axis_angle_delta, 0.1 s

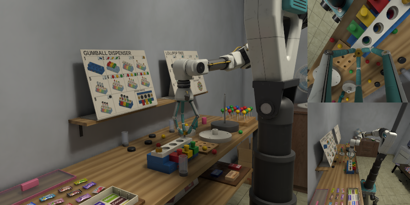R 430 -74 909, 0 0 -100, 94 34 0, 22, tips 0 -18 198, 15 8 199, -15 8 198. Base. Camera -308 808 1235, 72 -68 -16, -69 -72 -4

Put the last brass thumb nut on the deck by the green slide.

position: 0.0 0.1 -0.2; gripper: 0.7; thumb: 0.0 1.2 -0.4; index: -1.7 -1.0 -0.7; middle: 1.7 -0.9 -0.7
base: 0.0 0.0 0.0
